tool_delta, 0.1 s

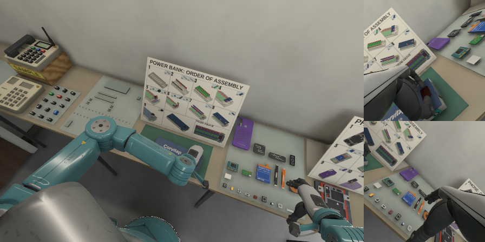R 382 613 76, 0 100 0, 33 0 94, 96, tips 15 -12 123, 21 106 124, 4 106 125. L 93 734 245, 8 100 1, -38 4 -92, 13, tips 17 -27 107, 18 -65 108, 6 -45 64. Base. Camera 1620, 4 86 52, 100 -5 0

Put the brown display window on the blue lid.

R500500500t500500500 L500499500500500500502t500502500i500499500m500500500 B500500500
